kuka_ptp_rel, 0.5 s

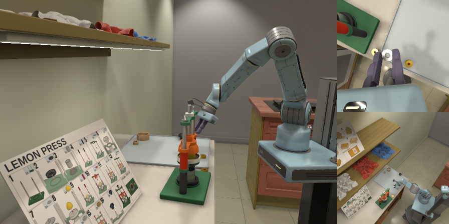R joints -51 39 -65 131 91 54 56, 535 47 163, 55 20 -81, 34 -94 0, 21. Torso joints 597. Base. Camera 733 1178 495, -6 -97 -22, -100 6 1

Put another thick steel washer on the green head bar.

PTP_REL {A1 -19.07, A2 -11.18, A3 -11.45, A4 -6.86, A5 -24.49, A6 -5.42, A7 26.48}
GRIP(15.0)
